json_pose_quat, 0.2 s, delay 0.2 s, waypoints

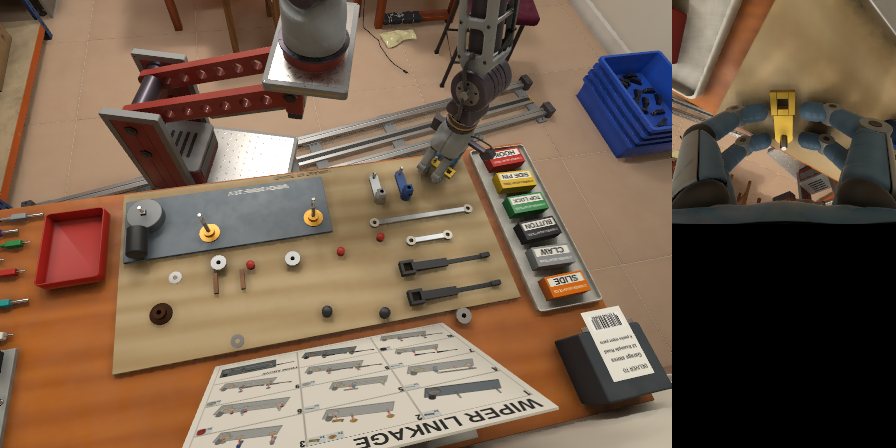R 622 -276 806, 0 0 -100, -57 -82 0, 30, tips 18 -23 130, 18 23 130, -18 23 130, -18 -22 130. Base. Camera 405 -814 1508, 0 46 -89, 99 11 5
{"arm": {"position": [0.622, -0.276, 0.806], "rotation": [0.001, -0.955, 0.296, -0.001], "gripper": 0.030, "thumb": [0.018, -0.023, 0.130], "index": [0.018, 0.023, 0.130], "middle": [-0.018, 0.023, 0.130], "ring": [-0.018, -0.022, 0.130]}, "base": [0.000, 0.000, 0.000]}

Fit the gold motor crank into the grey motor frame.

{"arm": {"position": [0.622, -0.276, 0.805], "rotation": [0.000, -0.955, 0.296, -0.001], "gripper": 0.021, "thumb": [0.018, -0.020, 0.130], "index": [0.018, 0.017, 0.131], "middle": [-0.018, 0.017, 0.130], "ring": [-0.018, -0.017, 0.130]}, "base": [0.000, 0.000, 0.001]}
